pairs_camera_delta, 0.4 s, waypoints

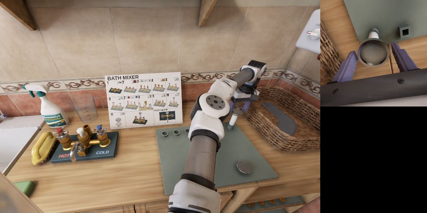R 400 20 727, 0 79 61, -99 7 -9, 67. Base. Head 28 37. Camera 1473, 0 -80 -61

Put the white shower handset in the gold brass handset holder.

position x=+0 y=-4 z=-3 grip=-21 | base forward=+0 left=+0 turn_left=+0.0
